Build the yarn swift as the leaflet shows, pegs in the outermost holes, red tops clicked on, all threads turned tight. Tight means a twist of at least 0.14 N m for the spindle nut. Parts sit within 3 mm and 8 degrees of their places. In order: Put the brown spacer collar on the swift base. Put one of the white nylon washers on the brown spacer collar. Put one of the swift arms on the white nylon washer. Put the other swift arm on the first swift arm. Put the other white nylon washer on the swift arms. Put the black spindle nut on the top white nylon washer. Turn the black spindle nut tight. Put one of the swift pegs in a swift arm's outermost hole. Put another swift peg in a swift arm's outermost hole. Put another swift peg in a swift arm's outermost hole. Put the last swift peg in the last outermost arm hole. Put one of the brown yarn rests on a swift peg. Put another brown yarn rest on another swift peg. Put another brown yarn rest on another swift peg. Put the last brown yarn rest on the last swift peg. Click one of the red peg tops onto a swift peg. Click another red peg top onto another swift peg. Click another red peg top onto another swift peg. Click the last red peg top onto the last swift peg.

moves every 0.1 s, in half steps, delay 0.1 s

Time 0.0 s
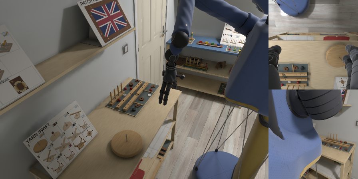C535 R547685502500600499446499416152t500408677i515590678m485590678e587557596

R502498500
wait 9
B501503502
B505511507
B510522513
B515533520
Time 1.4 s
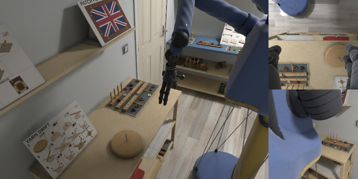C535 R545684497499600499448499415152t500408677i515590678m485590678e581557591

B518543526
B522552531
B524557534
B525561537
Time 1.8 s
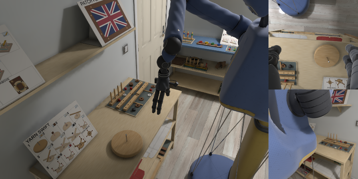C535 R530685475500600499454499411152t500408677i515590678m485590678e557557568

B526563538
B526562537
B525559536
B523554533
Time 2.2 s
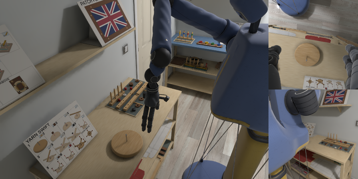C535 R513685441500600499464499407152t500408677i515590678m485590678e531557538

B520548528
B516538523
B512527516
B507516510
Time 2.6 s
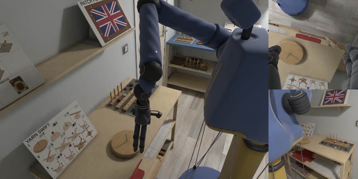C535 R503685416500600500471500404152t500408677i515590678m485590678e515557517

hold
hold
hold
hold
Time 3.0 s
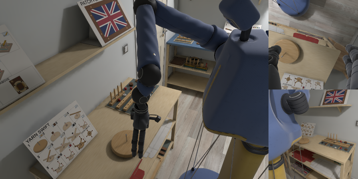C535 R503684414500600499472499404152t500408677i515590678m485590678e513557515

hold
hold
hold
hold
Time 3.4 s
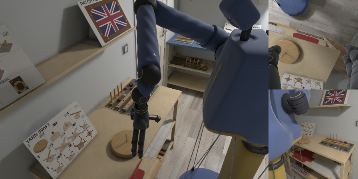C535 R502685413500600500472500404152t500408677i515590678m485590678e513557514

hold
hold
R502500500
Re494498499
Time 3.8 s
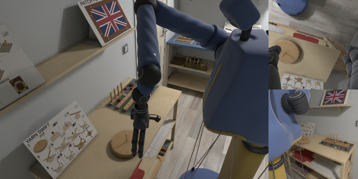C535 R502685413500600499472499404152t500408677i515590678m485590678e513557515

Re492494497
Re490492496
Re488492496
Re488488496
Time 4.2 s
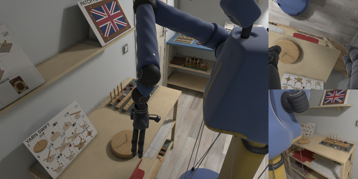C535 R502685413500600499472500404152t500408677i515590678m485590678e512555514

Re487488494
Re487488494
Re487486494
Re489488494
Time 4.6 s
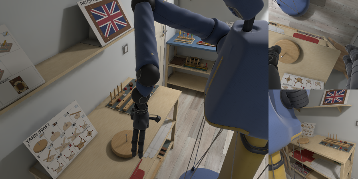C535 R502685413500600500472500404152t500408677i515590678m485590678e510552512

Re489488494
Re489486494
Re491488495
Re492490497
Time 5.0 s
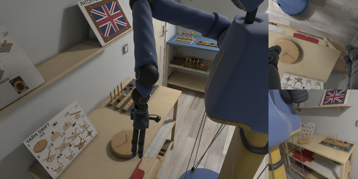C535 R502685413500600500472500404152t500408677i515590678m485590678e508548510

Re494494497
Re494494499
hold
hold
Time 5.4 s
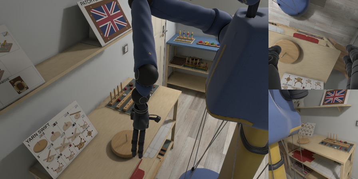C535 R502685413500600499472499404152t500408677i515590678m485590678e507547510

hold
hold
hold
hold
E488503
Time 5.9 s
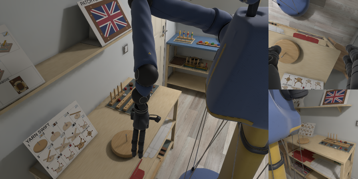C535 R502685413500600499472499404152t500408677i515590678m485590678e507547510

E462510
E429518
E402524
E394526
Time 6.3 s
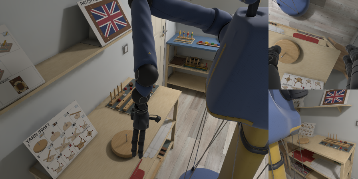C535 R502685413500600499472499404152t500408677i515590678m485590678e507547510

E407523
E437516
hold
hold
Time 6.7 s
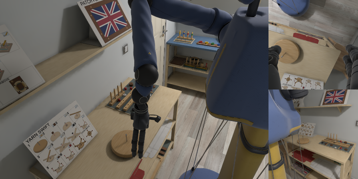C535 R502685413500600499472499404152t500408677i515590678m485590678e507547510

hold
hold
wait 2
R504498520t500503500i500497500m500497500
R507500541t500512500i500489500m500489500
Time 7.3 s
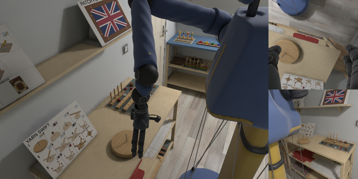C535 R502685413500600499472499404152t500408677i515590678m485590678e507547511

R507508567500504500500i500488500m500488500e491498559
R510516587500506500500t500510499i500489499m500489499e491500574
R512524608500506500500t500508499i500490499m500490499e490506592
R512530622500508500500t500507500i500489500m500489500e493512608
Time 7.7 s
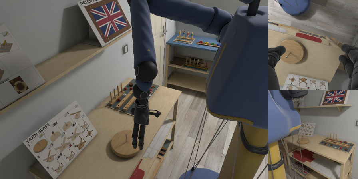C535 R504689431500600499469499405130t500422677i515575678m485575678e505547526

R512532628502510499500t500506500i500488500m500488500e496514611
R512536628502510499500t500506500i500487500m500487500e500518609
R511534624502510499500t500507500i500488500m500488500e504518609
R508534623502512499500t500508500i500488500m500488500e509518610
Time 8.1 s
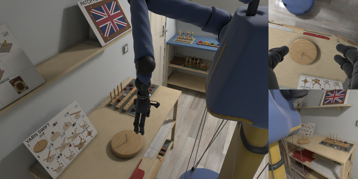C535 R506696458500600499462499407107t500431677i515560678m485560678e505550549

R509536625502514499500t500508500i500488500m500488500e514520612
R508536623502514499500t500509500i500488498m500488498e518520612
R505536622502512499500t500509500i500488492m500488492e523520608
R503536623500514500500t500510500i500488487m500488487e530524614
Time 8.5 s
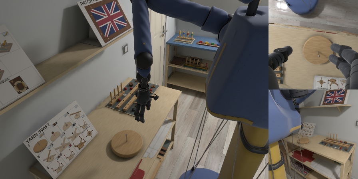C535 R507704484500600499454499411082t500441677i515545676m485545676e509554572

R503536623502514499500t500510500i500489485m500489485e534524614
R504536623502514499500t500510498i500496492m500496492e539526609
R503536621503514501500t500512491i500497494m500497494e544522605
R503536623501516502500t500512486e552526608
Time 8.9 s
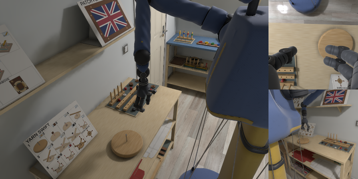C535 R508711507500600499446499416062t500451676i515536662m485536662e518558595

R501536622502516499500t500511486i500500499m500500499e556526609
R500536620502516499500t500507498i500497499m500497499e559526601
R498538621502516499500t500497504i500500499m500500499e561526595
R497538623501516502500t500499499i500500499m500500499e565524589
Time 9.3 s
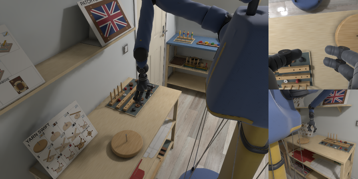C535 R508720537500600499435500424048t500463666i515533660m485533660e530564616

R495536624501516502500t500501496i500499500m500499500
R497536623503516501500t500502493i500501500m500501500
R493536623502516499500t500501497e566526571
R492536621500516500500t500500497i500501500m500501500e564522562
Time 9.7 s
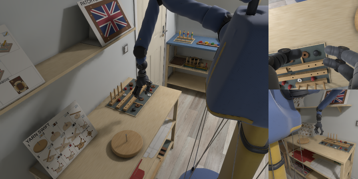C535 R507728560500600499428500431047t500464661i515534660m485534660e545568633

R488536623501516502500e566524561
R487534619501514502500e564534557
R486534617503514501500e575564566
R484534614503514501500e592598576
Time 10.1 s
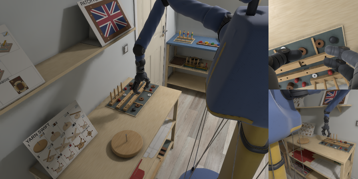C535 R503737589500600499420500440048t500464659i515534660m485534660e559576646

R484536618501514502500e602616573
R480536620501514502500e590612557
R479536621503512501500
R472534617503512501500
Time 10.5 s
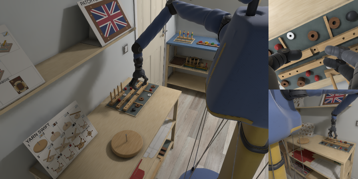C535 R500744611500600499415500447048t500464659i515534660m485534660e577596657

R465534616503512501500
R463532614501512502500
R457532612501510502500
R453532612501508502500e471530484
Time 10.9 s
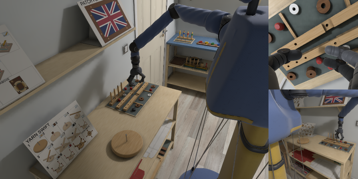C535 R492753640501600499411500455048t500464659i515534660m485534660e578601657

R453526597503506503500e463524479
R457518576503506503500
R466510548
R476504530503502501500
